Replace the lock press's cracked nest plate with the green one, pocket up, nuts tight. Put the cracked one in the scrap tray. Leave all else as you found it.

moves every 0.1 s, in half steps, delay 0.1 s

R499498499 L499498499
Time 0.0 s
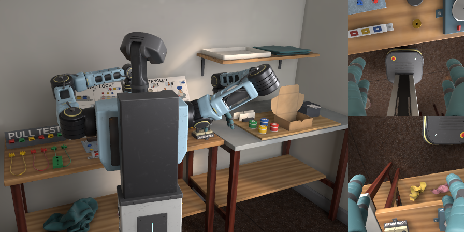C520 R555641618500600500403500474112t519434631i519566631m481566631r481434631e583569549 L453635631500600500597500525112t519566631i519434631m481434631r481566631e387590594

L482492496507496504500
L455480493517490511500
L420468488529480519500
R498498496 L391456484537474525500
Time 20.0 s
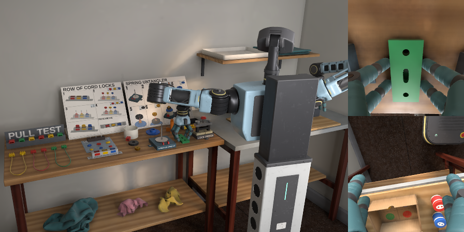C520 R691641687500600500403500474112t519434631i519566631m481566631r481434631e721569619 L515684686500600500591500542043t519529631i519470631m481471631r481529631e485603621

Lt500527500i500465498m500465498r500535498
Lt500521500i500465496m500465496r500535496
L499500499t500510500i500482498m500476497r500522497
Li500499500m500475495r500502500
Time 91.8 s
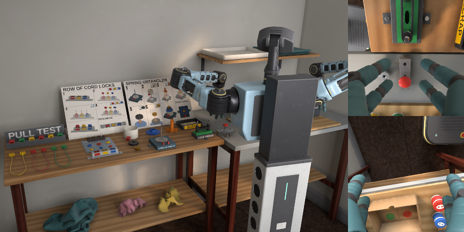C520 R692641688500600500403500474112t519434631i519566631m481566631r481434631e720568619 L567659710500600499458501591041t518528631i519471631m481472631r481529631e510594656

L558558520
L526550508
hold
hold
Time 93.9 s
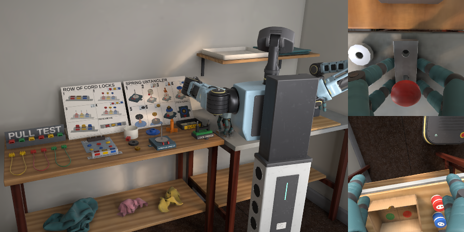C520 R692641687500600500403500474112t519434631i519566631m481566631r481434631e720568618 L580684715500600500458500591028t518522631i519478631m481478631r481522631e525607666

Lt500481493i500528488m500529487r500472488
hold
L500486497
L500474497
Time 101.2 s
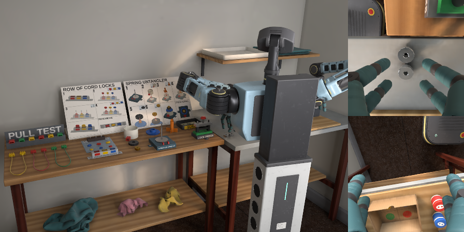C520 R692641687500600500403500474112t519434631i519566631m481566631r481434631e720569618 L583675700500600500459500591044t518530631i519470630m481470631r481529631e519600662

L499548499
L499548499
L499534499
hold
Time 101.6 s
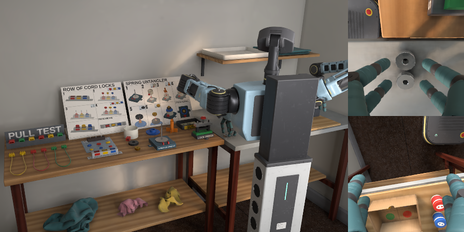C520 R692641687500600500403500474112t519434631i519566631m481566631r481434631e720569618 L583683700500600500460499591044t518530631i519470630m481470631r481529631e520603663

hold
hold
hold
Lt500490500i500509500m500509500r500491500
Lt500488500i500511500m500512500r500489500
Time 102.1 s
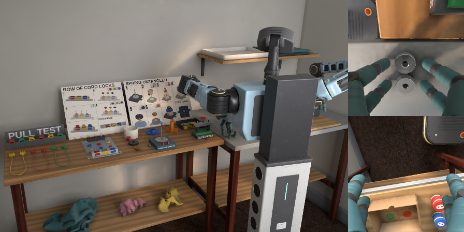C520 R692641687500600500403500474112t519434631i519566631m481566631r481434631e720569618 L583684700500600501459499591044t518530631i519470630m481471631r481529631e520604663

Lt500489500i500511500m500511500r500489500
Lt500497499i500503499m500504499r500497499
Lt500495498i500508498m500508497r500492498
Lt500490496i500516494m500516494r500485494
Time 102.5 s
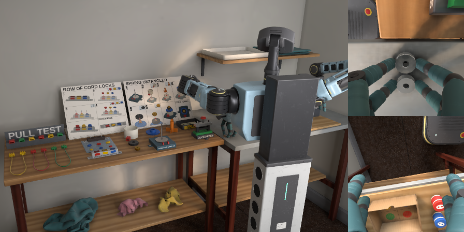C520 R692641687500600500403500474112t519434631i519566631m481566631r481434631e720569618 L583684700500600501459499591026t518520631i519478631m481479631r481521631e520604663

L498488496t500489496i500518494m500518494r500482494
L498462496m500517494
L499428499r500483494
L499394499
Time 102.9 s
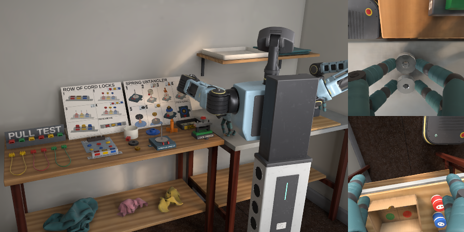C520 R692641687500600500403500474112t519434631i519566631m481566631r481434631e720569618 L583681700500600501459499591022t518519630i519480630m481481630r481520630e520603663

L494372497
L483362498
L459374494
L422408489e445458453
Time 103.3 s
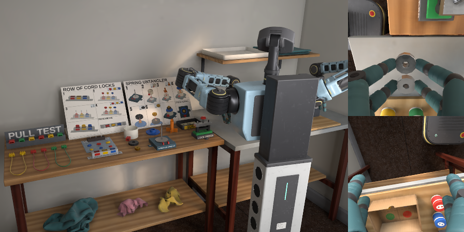C520 R692641687500600500403500474112t519434631i519566631m481566631r481434631e720569618 L582660700500600501459499591022t518519630i519480630m481481630r481520630e517595661

L386444486497498500500
L365474482
L355490481
L354498482
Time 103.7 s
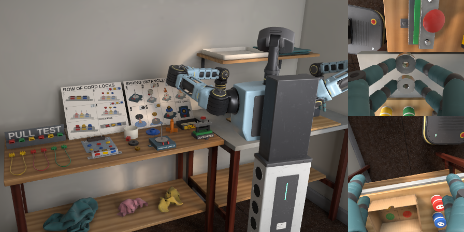C520 R691641687500600500403500474112t519434631i519566631m481566631r481434631e720569618 L564651698500600501459500591022t518519630i519480630m481481630r481520630e506590651

L355502481
L360508482
L379520485499498501500
L420540488
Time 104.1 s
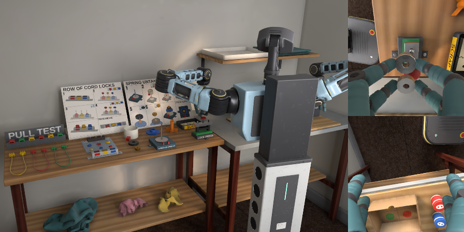C520 R691641687500600500403500474112t519434631i519566631m481566631r481434631e720569618 L540651695501600500459500591022t518519630i519480630m481481630r481520630e493593637

L463548492e488514483
L490538496
hold
hold
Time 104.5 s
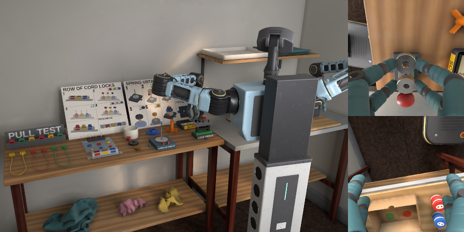C520 R691641687500600500403500474112t519434631i519566631m481566631r481434631e720569618 L533658694500600499458501591022t518519630i519480630m481481630r481520630e489596632

hold
hold
L499500499
L499502499
L500506500501502499500
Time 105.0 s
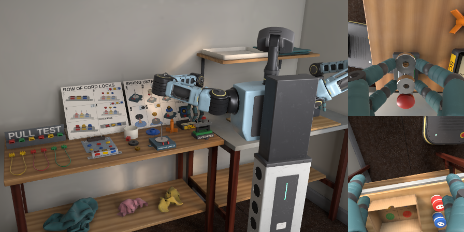C520 R691641687500600500403500474112t519434631i519566631m481566631r481434631e720569618 L533659694500600500458500591022t518519630i519480630m481481630r481520630e490596632

L501510499
L500512497
L500512497
L500512497
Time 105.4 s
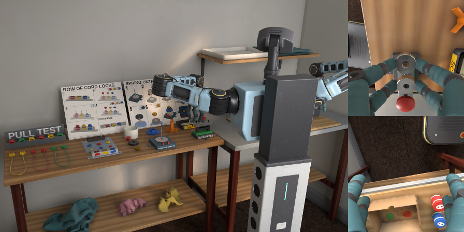C520 R691641687500600500403500474112t519434631i519566631m481566631r481434631e720569618 L533660695501600500459500591022t518519630i519480630m481481630r481520630e489596632

L500512497
L499510499
hold
hold
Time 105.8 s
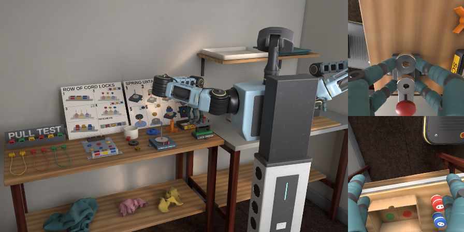C520 R691641687500600500403500474112t519434631i519566631m481566631r481434631e720569618 L533662694501600500459500591022t518519630i519480630m481481630r481519630e489597632

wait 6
Lt500492498i500517494m500508497r500492497
Lm500496500r500504500
hold
Lt500491497i500516494m500497499r500504499
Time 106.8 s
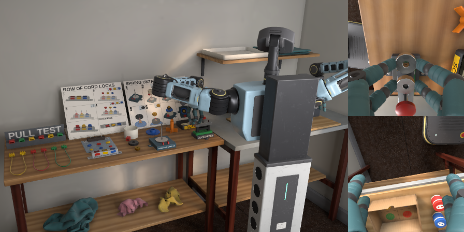C520 R692641687500600500403500474112t519434631i519566631m481566631r481434631e720569618 L533663695501600500459500591023t518519631i519481630m481479631r481520630e489597632

L500498497t500490497m500496499r500504499
Lm500495500r500505500
hold
hold
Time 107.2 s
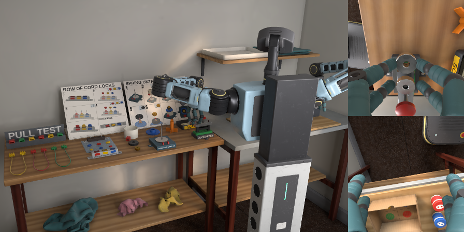C520 R691641687500600500403500474112t519434631i519566631m481566631r481434631e720569618 L533663694501600500459500591022t518520631i519481630m481475630r481525630e489597632

hold
L500486497
L500470497501498501500
L501448499
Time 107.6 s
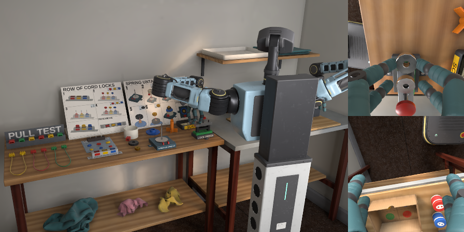C520 R691641687500600500403500474112t519434631i519566631m481566631r481434631e720569618 L533662694501600500459500591022t518520631i519481630m481473630r481527630e489597632

L506436500
L531442513
L560456527
L589476540
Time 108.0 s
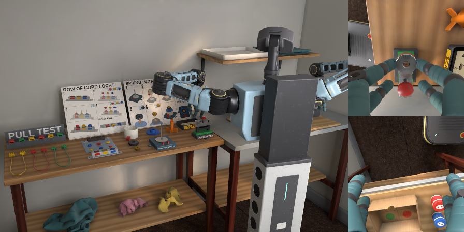C520 R691641687500600500403500474112t519434631i519566631m481566631r481434631e720569618 L535652696500600501458499591022t518520631i519481630m481473630r481527630e490594632

L603490546
L604506544
L594518540e565494571
L563536527
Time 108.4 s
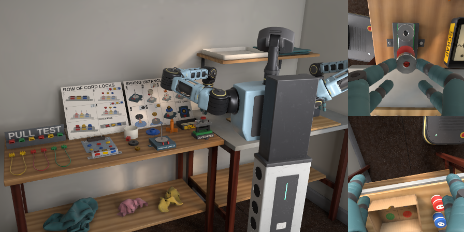C520 R692641688500600500403500474112t519434631i519566631m481566631r481434631e720569618 L552651703500600500458500591022t518520631i519481630m481473630r481527630e499592645

L531548513
L509542503
L500524497
hold
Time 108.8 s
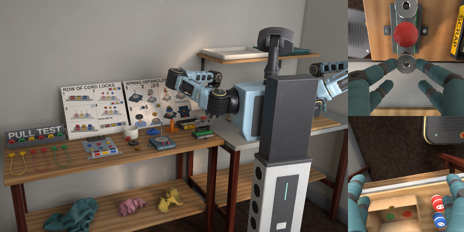C520 R692641687500600500403500474112t519434631i519566631m481566631r481434631e720569618 L558658706500600500458500591022t518520631i519481630m481473630r481527630e505593651

hold
hold
L499500499
L497504497
L497508497
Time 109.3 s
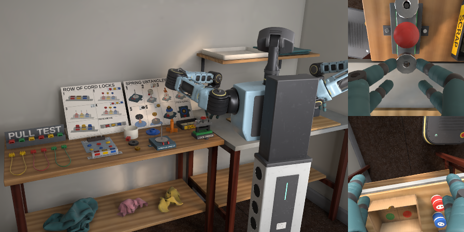C520 R692641687500600500403500474112t519434631i519566631m481566631r481434631e720569618 L558658706500600501458499591022t518520631i519481630m481473630r481527630e505594651

L497510497
L497510497
L498512496
L498512496
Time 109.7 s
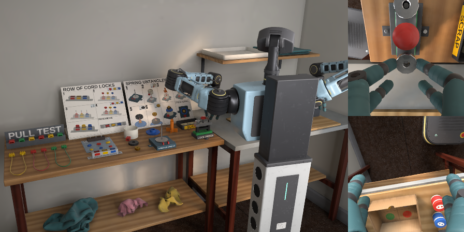C520 R692641687500600500403500474112t519434631i519566631m481566631r481434631e720569618 L558660706500600501458499591022t518520631i519481630m481473630r481527630e505594651

L500512497
L499510499
L499508499
hold
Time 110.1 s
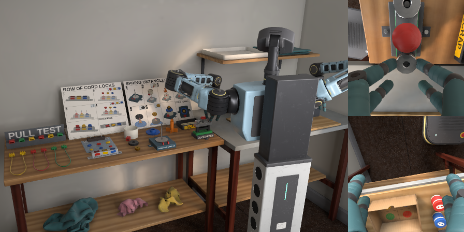C520 R692641687500600500403500474112t519434631i519566631m481566631r481434631e720569618 L558662706500600500458500591022t518520631i519481630m481473630r481527630e505595652

L499500499500500500500
hold
hold
Lt500507500i500495500m500490501r500510501
Lt500517502i500490501m500489501r500511501
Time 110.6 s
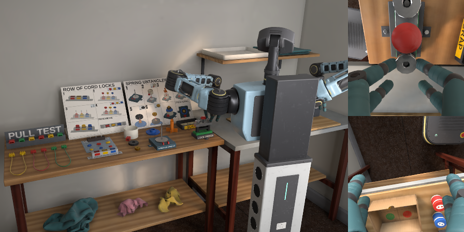C520 R692641687500600500403500474112t519434631i519566631m481566631r481434631e720569618 L558663706500600500458500591023t518519631i519481630m481472630r481527630e505596652

Lt500520503i500489502m500489501r500511501
Lt500520501i500489501m500489500
Lt500520499i500490500m500488499
Lt500519498i500492500m500489500
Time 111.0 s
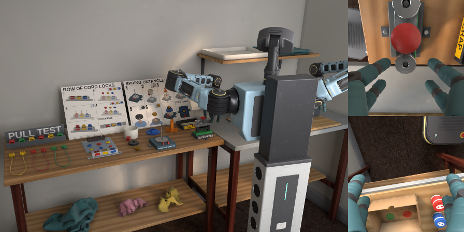C520 R692641687500600500403500474112t519434631i519566631m481566631r481434631e720569618 L558663706500600500458500591056t518542633i519469632m481459631r481539631e505596652

Li500492500m500492500
Lt500506499m500494500
Lm500494500
Lm500495500
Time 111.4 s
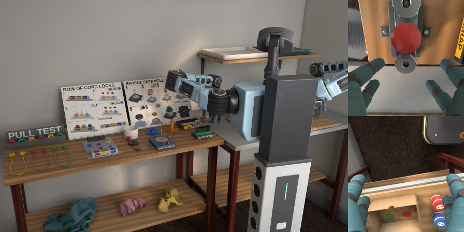C520 R692641687500600500403500474112t519434631i519566631m481566631r481434631e720569618 L558663706500600500458500591080t518557631i519461632m481449631r481539631e505596652

Lm500495500
Lm500496500
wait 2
L483500489
L466500481500504500500
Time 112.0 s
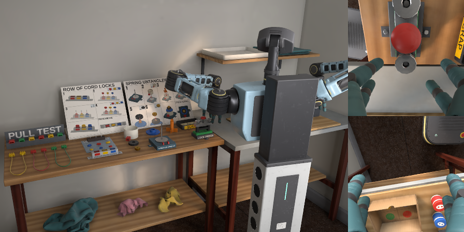C520 R692641687500600500403500474112t519434631i519566631m481566631r481434631e720569618 L558663706500600500458500591081t518557631i519460632m481443631r481539631e505596652

L444502472500512500500
L436502469499528499500
L444502472499556499500
L461500480499584501500
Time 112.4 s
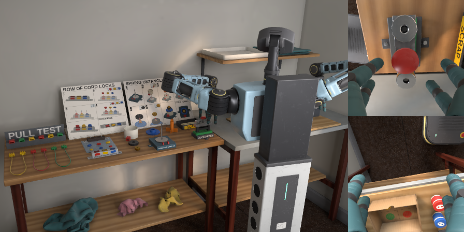C520 R692641687500600500403500474112t519434631i519566631m481566631r481434631e720569618 L550663703500600500464500593081t518557631i519460632m481443631r481539631e499596646

L480500489499614501500
L491502495500634500500e497504497
L497502497500646500500e499502499
L499500499500650500500
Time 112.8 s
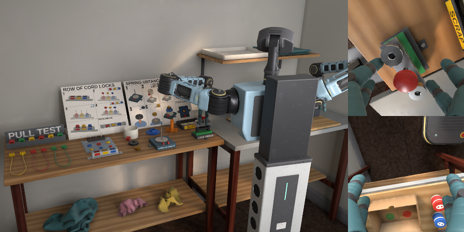C520 R691641687500600500403500474112t519434631i519566631m481566631r481434631e720569618 L545663700500600499521501598081t518557631i519460632m481443631r481540631e496598643

L500492497500654500500i500508500r500492500
L500480497500640500500r500486501
L500466497501556499500r500485501
L499460499500460500500i499510501r501491501e500478494
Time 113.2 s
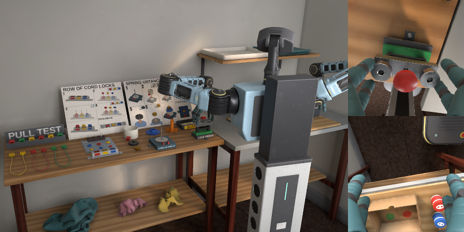C520 R691641687500600500403500474112t519434631i519566631m481566631r481434631e720569618 L545662700500600499588501548090t518557631i519451631m481443631r481549631e496598643

L499468499500388500500i500505500r500496500
L499486499500358500500
L500512497500350500500
L500532497500364500500
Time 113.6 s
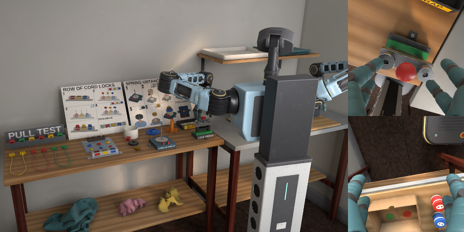C520 R692641687500600500403500474112t519434631i519566631m481566631r481434631e720569618 L545657700500600500563500578080t518557631i519461631m481443631r481539631e496595642

L500536497500446500500
L499530499500540500500e500506503
L500518497500614500500
L500508497500644500500i499504500r501496500
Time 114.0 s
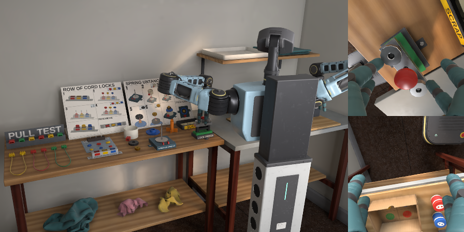C520 R691641687500600500403500474112t519434631i519566631m481566631r481434631e720569618 L545662700500600500525500597082t518557631i519459631m481443631r481541631e496597642

L500494497500652500500i499510500r502490500
L499482499500638500500i498514501r502486501
L499468499501556499500i497514501r503486501
L499460499501462499500i496509501r504492500e501478496
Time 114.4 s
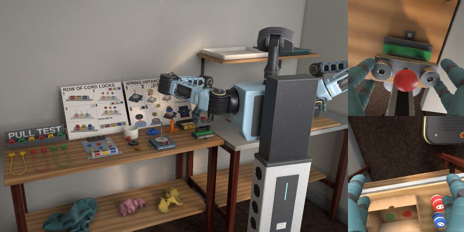C520 R691641687500600500403500474112t519434631i519566631m481566631r481434631e720569618 L545662700500600499588501548090t518557631i519451631m481443631r481549631e496598643

L500468497500388500500i500505500r500494500e501476496
L500484497500358500500
L500512500500350500500i500502500r500498500
L500532500500364500500
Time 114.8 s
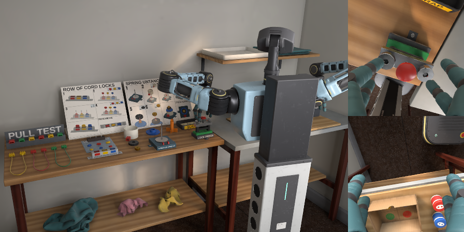C520 R692641687500600500403500474112t519434631i519566631m481566631r481434631e720569618 L545657700500600500563500578080t518557631i519461631m481443631r481539631e496594642

L500538497500446500500
L500530497500540500500
L500518497500614500500
L500508497500644500500i499504500r501496500e502508504
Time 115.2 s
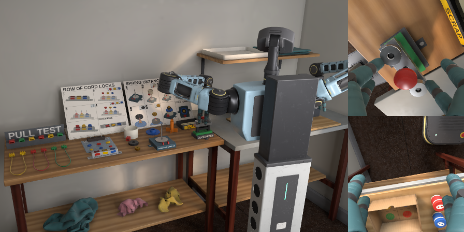C520 R691641687500600500403500474112t519434631i519566631m481566631r481434631e720569618 L545662700500600500524500597082t518557631i519459631m481443631r481540631e496596643

L499498499500654500500i497512500r503489500
L499486499500640500500i495513501r504486501
L499470499500558500500i494513501r505490501
L499460499500462500500i493506500r507496500e501480496
